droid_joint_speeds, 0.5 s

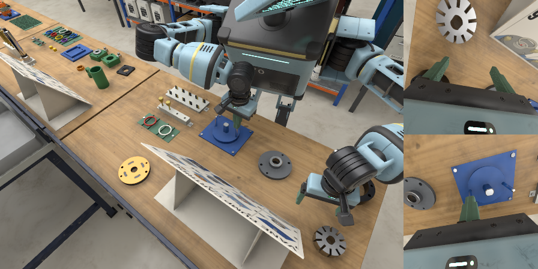R joints 140 17 -100 115 -76 79 -72, 387 -17 908, 0 -1 -100, -21 -98 1, 0. L joints 122 49 -88 93 -90 92 -131, 560 296 879, 1 1 -100, 9 -100 -1, 95. Torso joints 340. Base. Camera 907 148 1522, -54 -33 -77, -45 89 -7

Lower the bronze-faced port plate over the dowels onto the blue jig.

[0.14, 0.24, -0.05, -0.15, 0.15, 0.08, 0.50, 0.64, 0.00, 0.00, 0.00, 0.00, 0.00, 0.00, 0.00, 0.14, 0.001, 0.000, 0.000, 0.000]
